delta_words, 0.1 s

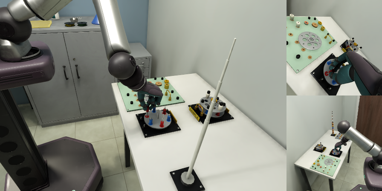R 33 420 527, 0 100 0, 82 0 57, 3, tips 15 37 124, 25 55 126, 6 56 125, -10 41 60, -21 41 54. Base. Camera 486, 2 57 82, 100 -4 0

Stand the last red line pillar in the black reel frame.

R right 0 close 3t501506498i499497499m500498499r500500500l500499501 B500500500
